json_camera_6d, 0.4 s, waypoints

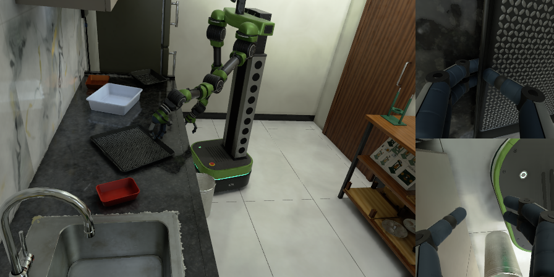R -158 -62 2641, -11 86 50, 98 2 18, 50, tips 0 -34 145, 12 33 147, -12 33 146. L -274 -6 1611, -30 89 34, -70 4 -72, 0, tips 0 6 142, 12 -10 147, -12 -10 147. Base. Camera 1709, 11 -86 -50
{"right": {"position": [-0.158, -0.062, 2.641], "rotation": [-0.143, -0.508, 0.849, 0.983, 0.024, 0.179], "gripper": 0.050, "thumb": [0.000, -0.034, 0.145], "index": [0.012, 0.033, 0.147], "middle": [-0.012, 0.033, 0.146]}, "left": {"position": [-0.274, -0.006, 1.611], "rotation": [0.654, 0.452, -0.606, -0.695, 0.044, -0.717], "gripper": 0.000, "thumb": [0.000, 0.006, 0.142], "index": [0.012, -0.010, 0.147], "middle": [-0.012, -0.010, 0.147]}, "base": [0.000, 0.000, 0.000]}

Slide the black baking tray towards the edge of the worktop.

{"right": {"position": [-0.158, -0.062, 2.642], "rotation": [-0.143, -0.507, 0.850, 0.983, 0.024, 0.180], "gripper": 0.050, "thumb": [0.000, -0.034, 0.145], "index": [0.012, 0.033, 0.146], "middle": [-0.012, 0.033, 0.146]}, "left": {"position": [-0.257, -0.024, 1.621], "rotation": [0.457, 0.502, -0.734, -0.826, -0.067, -0.560], "gripper": 0.000, "thumb": [0.000, -0.009, 0.134], "index": [0.012, 0.012, 0.135], "middle": [-0.012, 0.013, 0.135]}, "base": [0.000, 0.000, 0.000]}
